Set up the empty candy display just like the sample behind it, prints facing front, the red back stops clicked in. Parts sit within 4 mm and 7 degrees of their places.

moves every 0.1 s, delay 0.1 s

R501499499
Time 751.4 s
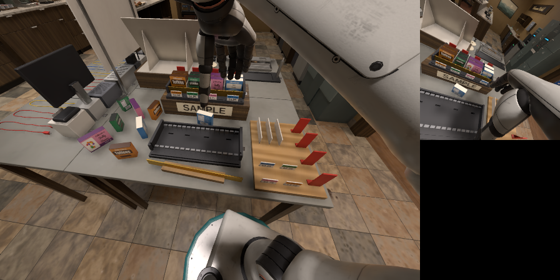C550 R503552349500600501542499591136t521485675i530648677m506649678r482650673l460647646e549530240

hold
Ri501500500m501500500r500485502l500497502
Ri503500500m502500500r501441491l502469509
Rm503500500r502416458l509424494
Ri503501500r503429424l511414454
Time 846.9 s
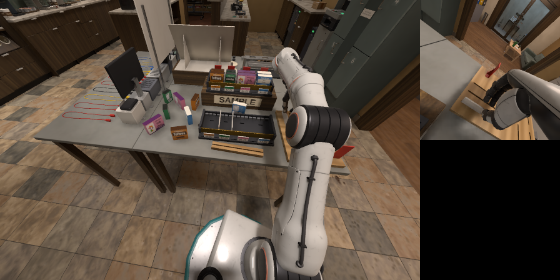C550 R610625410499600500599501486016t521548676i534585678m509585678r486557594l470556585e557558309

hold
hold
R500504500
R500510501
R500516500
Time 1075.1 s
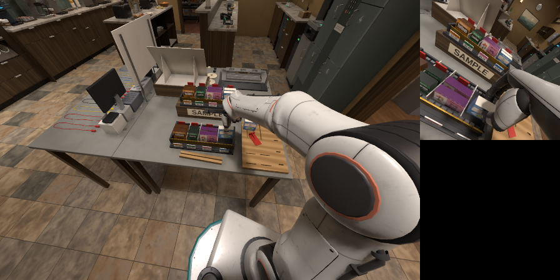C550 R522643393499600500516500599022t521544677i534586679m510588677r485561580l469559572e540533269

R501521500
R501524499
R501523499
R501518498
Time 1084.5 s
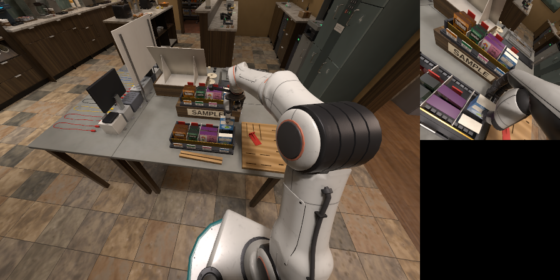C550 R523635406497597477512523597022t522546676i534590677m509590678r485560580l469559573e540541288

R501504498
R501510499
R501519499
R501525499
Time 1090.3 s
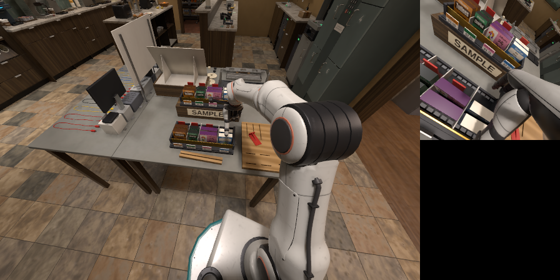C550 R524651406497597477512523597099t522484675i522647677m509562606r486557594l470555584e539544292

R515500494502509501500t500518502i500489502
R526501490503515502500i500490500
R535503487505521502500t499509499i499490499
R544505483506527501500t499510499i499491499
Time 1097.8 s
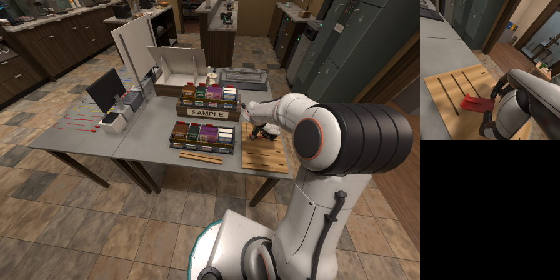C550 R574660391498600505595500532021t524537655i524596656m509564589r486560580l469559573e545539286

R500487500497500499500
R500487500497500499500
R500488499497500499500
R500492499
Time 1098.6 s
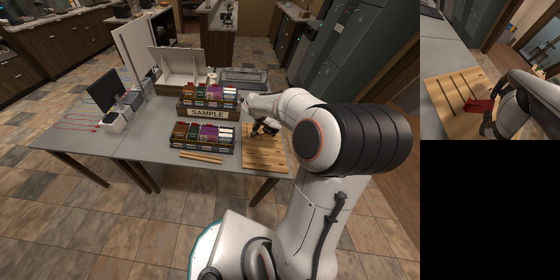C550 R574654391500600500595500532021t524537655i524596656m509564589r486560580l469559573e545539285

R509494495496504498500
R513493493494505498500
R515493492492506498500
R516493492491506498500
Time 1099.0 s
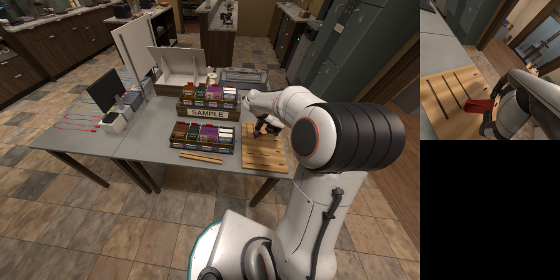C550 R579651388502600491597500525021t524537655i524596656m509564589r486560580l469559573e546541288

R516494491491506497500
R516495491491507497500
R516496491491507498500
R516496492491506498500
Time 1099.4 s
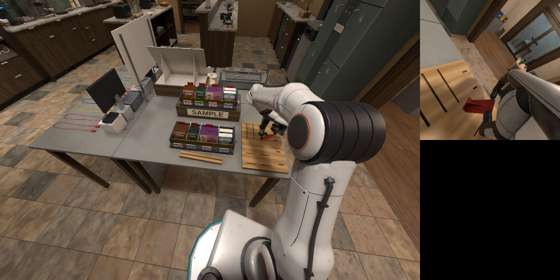C550 R586649384504597478599500515021t524537655i524596656m509564589r486560580l469559573e547544294

R517496492491506498500
R517498491491507499500
R517498491491507499500
R517499491491506499500
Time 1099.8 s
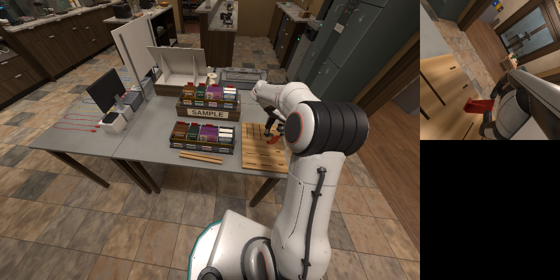C550 R593648380502594465600499505021t524537655i524596656m509564589r486560580l469559573e550549300

R517500492491506499500
R517501492491507499500
R517501492491507500500
R514501492492505500500
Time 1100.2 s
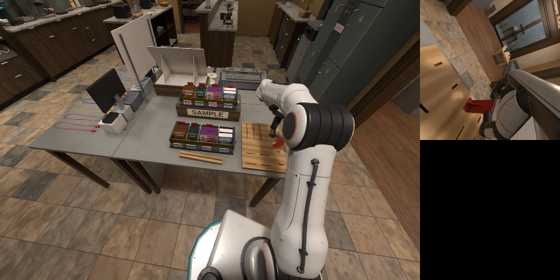C550 R600648376499588453600499495021t524537655i524596656m509564589r486560580l469559573e554555307

R512501493494504500500
R506501496496502500500
R502500498
hold
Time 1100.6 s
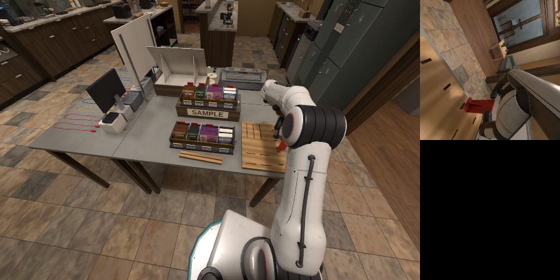C550 R603649374497585448600499492021t524537655i524596656m509564589r486560580l469559573e555559309

hold
R500500499
R500502498501500500500
R500503498502500501500
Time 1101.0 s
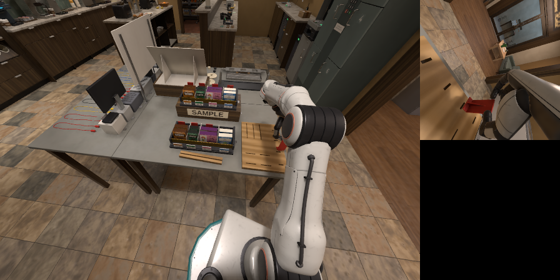C550 R602649374497585448600499492021t524537655i524596656m509564589r486560580l469559573e555558309

R501503498
R501503498501499501500
R500503498502499501500
R500503498
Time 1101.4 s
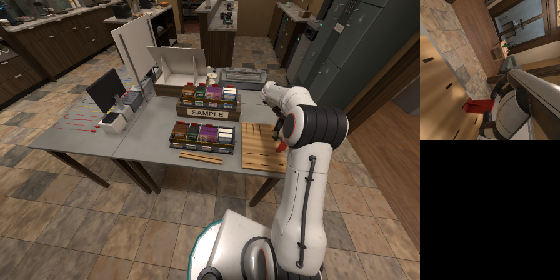C550 R602651374496586450600500493021t524537655i524596656m509564589r486560580l469559573e556557308

R500504498
R500504498
R500504498
R500504499
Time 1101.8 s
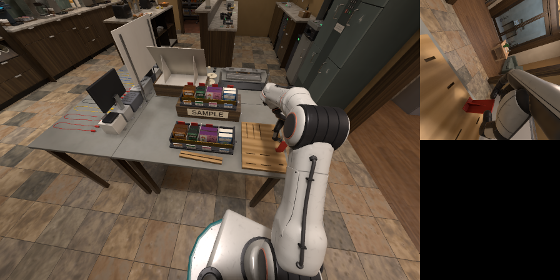C550 R602653373496587450600500493021t524537655i524596656m509564589r486560580l469559573e556557308

R501505499
R501504499
R500504499
R500503499
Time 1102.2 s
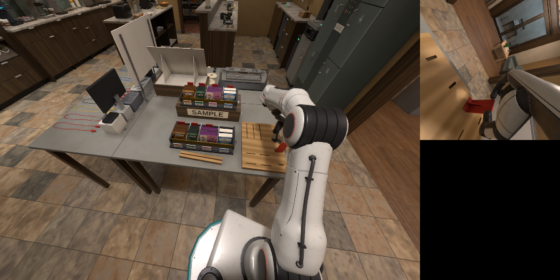C550 R602655374496587450600500493021t524537655i524596656m509564589r486560580l469559573e556558309

R500499499
hold
hold
hold
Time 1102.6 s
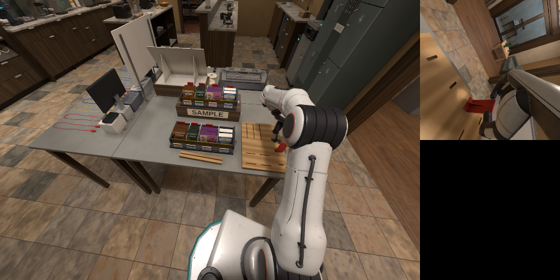C550 R602655374496587450600500493021t524537655i524596656m509564589r486560580l469559573e556558309

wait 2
Rt500503499i500496499r500501499
Rt500501500i500499500r500500499
Rt500499500i500501500r500499500
Rt500498500i500502500r500499500
Rt500497500i500503500
Rt499494501i499505501m500499506r500499505l501498503
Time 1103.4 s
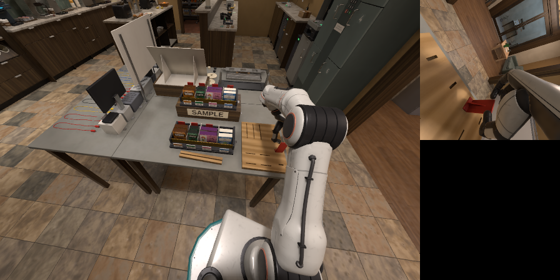C550 R602655374496587450600500493023t524536655i524597657m509564589r486560580l469559573e556558309

Rm500499508l501497505
Rt499497501i499503501m500500508r500496506l501497508
Rm500500508r500499508
Rm500499507r500499506l501499505
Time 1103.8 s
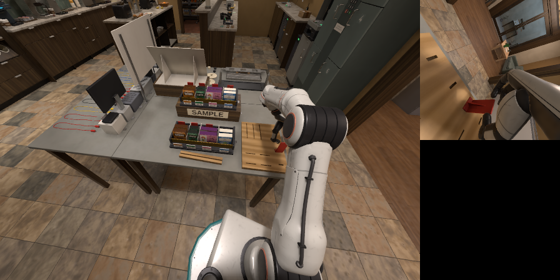C550 R602655374496587450600500493030t523531656i523602658m509563598r486557586l469556579e556558309

Rm500499506r500501505
Rr500500503l500500503
hold
hold
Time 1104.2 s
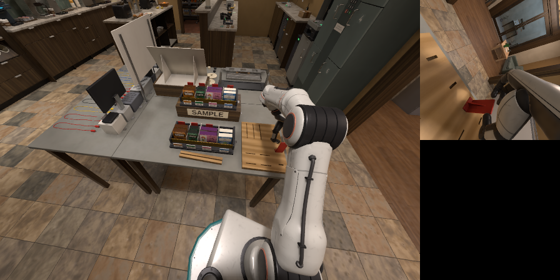C550 R602655374496587450600500493030t523531656i523602658m509562605r486557593l469555584e556558309

R500491499
R500484499
R500479498502498500500
R500479497505495500500
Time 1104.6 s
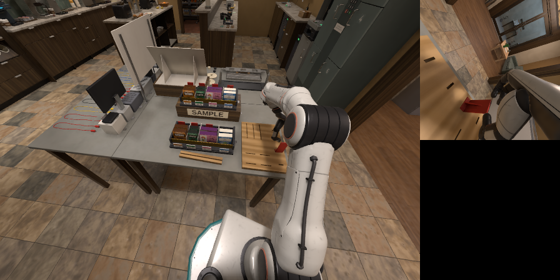C550 R602650373496587451600501494030t523531656i523602658m509562605r486557593l469555585e555556307

R500482497508492500500m500500501
R500486497510491500500
R499489497511490500500
R499489497511490500500
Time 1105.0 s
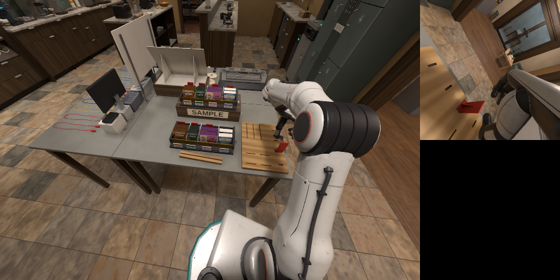C550 R602644373502593463600500507030t523531656i523602658m509562606r486557593l469555585e553545295

R500489496511490501500
R500490496511490502500
R500491497510492502500
R500492497508493502500
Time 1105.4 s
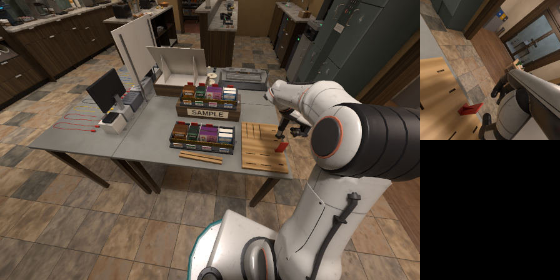C550 R602641374505598478598500522030t523531656i523602658m509562606r486557593l469555585e552538281

R500494497506495501500
R500495498504497501500
hold
R501499499501500500500
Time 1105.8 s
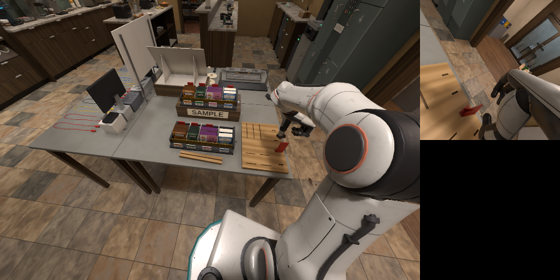C550 R602639373504599484596500527030t523531656i523602658m509562606r486557593l469555585e551535276

hold
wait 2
Rt500497505i500506507m499500505
Rt500485516i502520518m498502529
Rt501469520i506536519m498531559
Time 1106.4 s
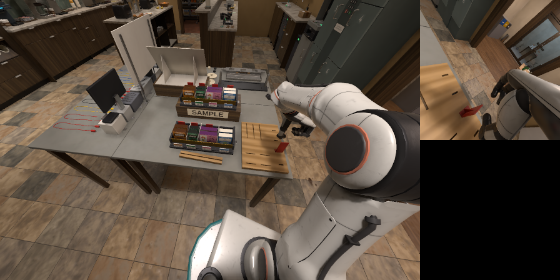C550 R602639373504599485596500527033t523529659i523606663m509562609r486557593l469555585e551535276

Rt499461513i509537510m500576563
Rt500471504i508520503m502574540
Rt498486499i505505500m502553512
Rt499494498i502503499m501523500
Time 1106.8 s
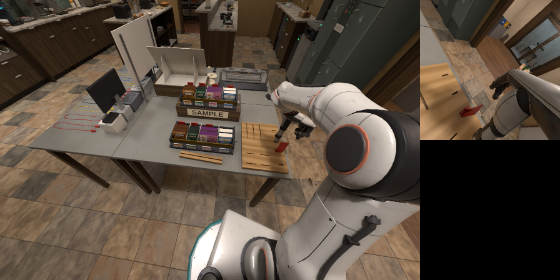C550 R602639373504599485596500527131t523488676i532646678m508634679r486557593l469555585e551535276

Rt499497499i501504499
hold
hold
R500499499501495500500t500510502i500495501m500496500
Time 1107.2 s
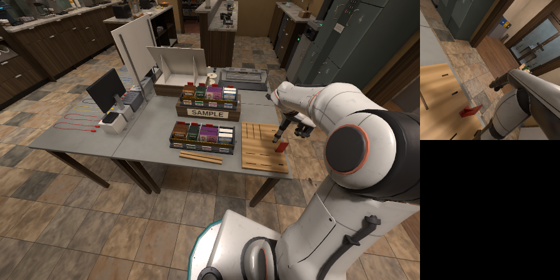C550 R602639373504599485596500527136t522484675i533648677m509649678r486557593l469555585e551535276

R500499499501491500500t500516502i500488501m500490500
R500499498502486500500t500515501i500486501m500488500
R500499498503480501500t500510500i500489500m500488500
R500499497505474502500t499509500i500490500m500488500
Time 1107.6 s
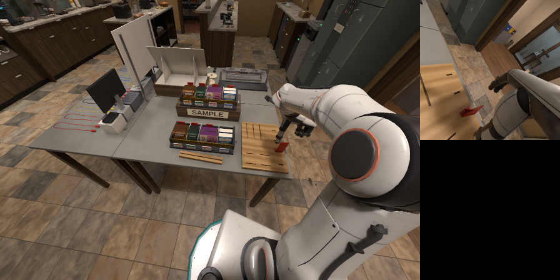C550 R602639374507599487590499543115t522500677i533635678m509638678r486557593l469555585e551533269

R500500497505471502500t499511500i500490500m500488500
R500500497505473502500t500511500i500490500m500488500
R500500498505477502500t500509500i500490500m500488500
R501499498504479502500t500509500i500490500m500488500
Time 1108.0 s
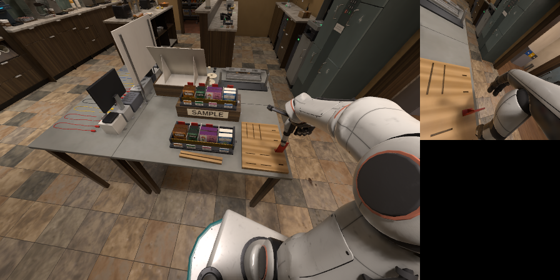C550 R602640374508600495566498575089t521512677i533622678m509623678r486557593l469555585e550531259

R501500499503483502500t500508500i500489500m500488500
R501500499503486502500t500509500i500489500m500488500
R501501499502488502500t500509500i500488500m500488500
R501500499502488502500t500509500i500487500m500488500
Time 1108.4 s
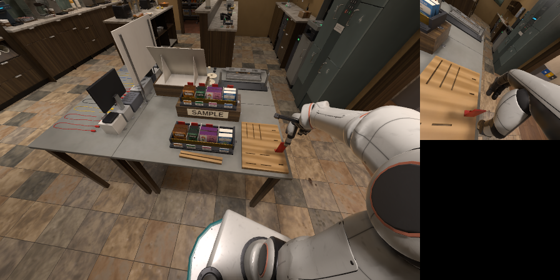C550 R602640374507600500545497589064t521523677i533608678m509607678r486557593l469555585e551530257

R501500499502488502500t500510500i500487500m500488500
R501501499502488502500t500510500i500486500m500488500
R501503499502488503500t500511500i500488500m500488500
R501503499502488503500t500512500i500493500m500495500
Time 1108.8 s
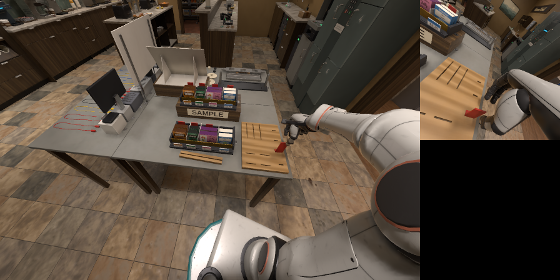C550 R603641374504600503528496596036t521535677i533591679m509592678r486557593l469555585e553531258

R501505500501489502500t500501499i500497499
R500507500501491502500t500505499i500497499m500497499r500500499l501500499
R500506499501494502500t500504500i500499500m500498500r500500501l501500500
Rt500504500i500499500r499500500
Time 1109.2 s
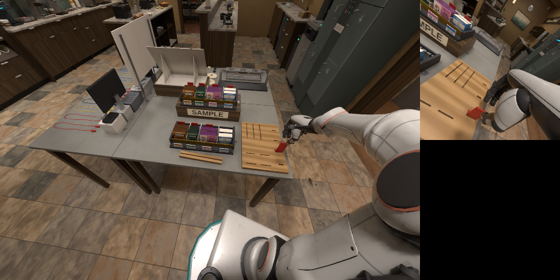C550 R603644374501600505513495599023t521542676i533585678m509587678r486557593l470555584e555531261

R500500499t500506498i500498499m500498499r500501497l500501498
Rt500501500i500501500m500499500r499500500l500500501
Rt500501500m500501500r500500501l500500501
R499503498501500500500t500499501m500501501
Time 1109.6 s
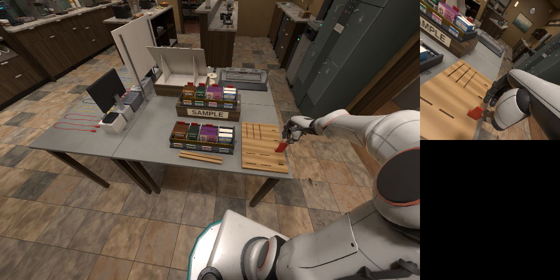C550 R603644374500600505512495599017t521547676i533585678m509585678r486557593l470556584e555532261

R499508497502499499500
R500513497
R501515498501499500500
R501514499
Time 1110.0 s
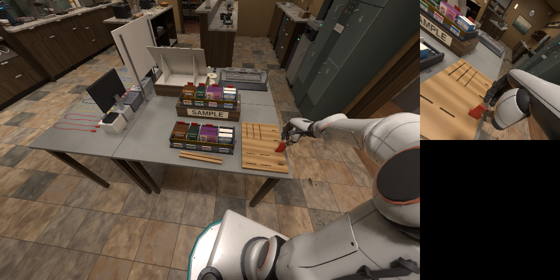C550 R603648373501600507511493599018t521547676i533586678m509586678r486557594l470556585e557532263

R500510499
R499505499
hold
hold
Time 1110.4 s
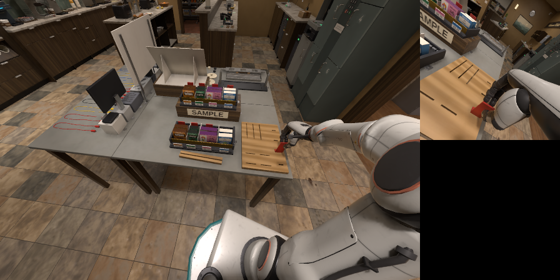C550 R603652373501600507511493599018t521547676i533586678m509586678r486557594l470556585e558532264

Rt500501500i500498500m500498500
Rt500505500i500495500m500494500
Ri500495500
Rt500504500i500495500m500494500
Rt500504500i500495500m500494500
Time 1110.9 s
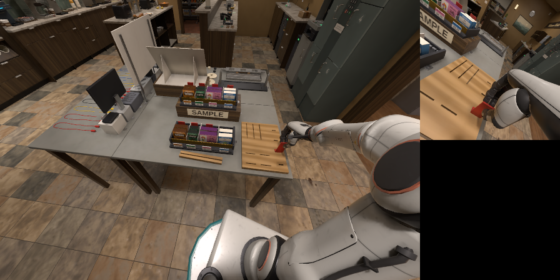C550 R603652373501600507511493599009t522551676i533581678m509581678r486557594l470556585e558532264

Rt500504500i500495500m500494500
Rt500504500i500494500m500495500
Rt500502499i500499499m500498499
Rt500508497i499497498m500497497r500500498l501500498
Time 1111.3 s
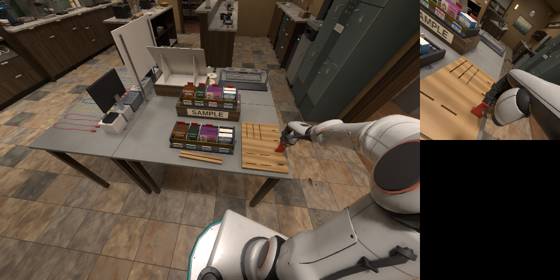C550 R603652373501600507511493599002t522553677i534576679m509576679r486557594l470556585e557532264

Rt501514495i499495497m499494496r500500496l501500496
Rt501515495m499493496r500500496
Ri499493498r500500496l501501496
Rr500500496l501501496
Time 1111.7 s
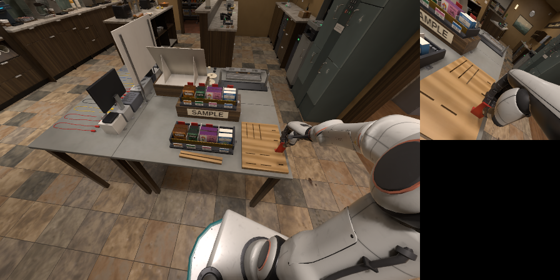C550 R603652373501600507511493599000t522555676i534577678m509576678r486557590l470556581e558532264

Rr500501496
Rr500501496l500501497
Rr500501496l500501497
R500493499
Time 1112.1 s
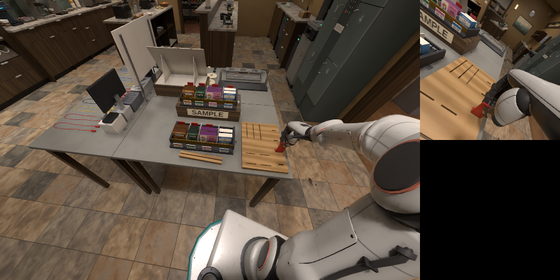C550 R603652373501600507511493599000t522554676i534576678m509576678r486558585l470557577e558532264

R500484499r500501496l500501497
R493475503
R484470507
R472470512r499502498l500501499
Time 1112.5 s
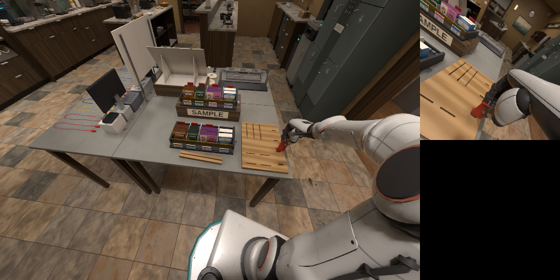C550 R601645374501600507511492599000t521554676i534576678m509576678r486558581l469559573e554531260

R462474517499500500500
R457478520
R456479521
R456480521
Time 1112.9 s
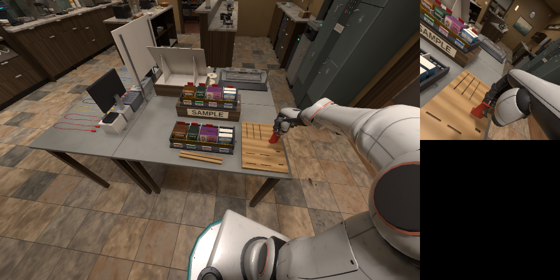C550 R584634382502600506511493599000t521554676i534576678m509576678r486560580l469560573e550530257

R456482520500500501500
R455482520499500501500
R455481520
R455481521
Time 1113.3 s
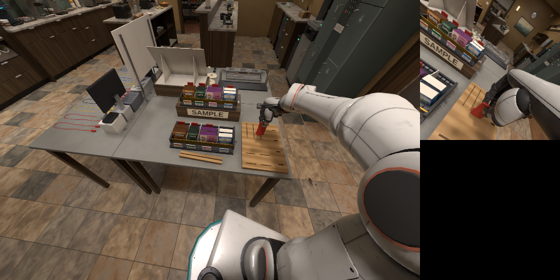C550 R565626391501600505511495599000t521554676i534576678m509576678r486560580l469560573e548531259

R456482520
R455483520500501500500
R454485521
R454495521500500501500
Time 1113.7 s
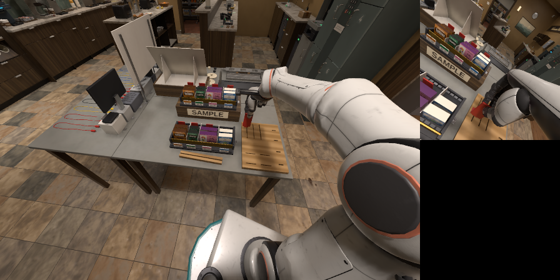C550 R545619401502600504512495599000t521554676i534576678m509576678r486560580l469560573e545532265

R456507520
R463523517
R473536512
R484542506
